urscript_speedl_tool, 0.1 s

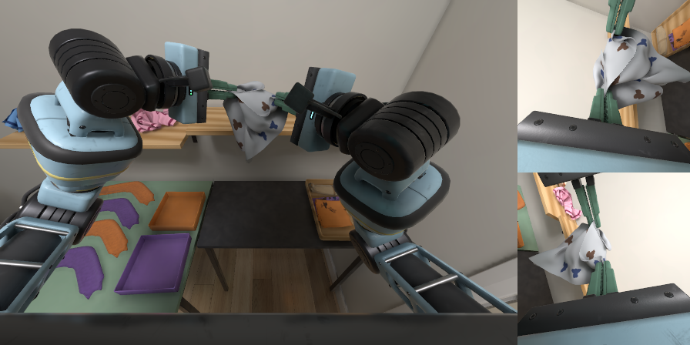R 46 118 341, -48 11 87, 16 -97 21, 2. L -61 115 382, 60 29 74, -19 96 -22, 3. Base. Head 0 42. Camera 680, 0 67 74, 100 0 0

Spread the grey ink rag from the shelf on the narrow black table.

speedl(in_tool([-0.012, 0.064, 0.023, 0.48, 0.02, -0.41]), a=5) # right
rq_move(247) # right
speedl(in_tool([-0.021, 0.069, 0.017, 0.09, 0.08, 0.01]), a=5) # left
rq_move(245) # left
set_base([0.000, 0.000, 0.00])
set_head([0.00, 0.00])
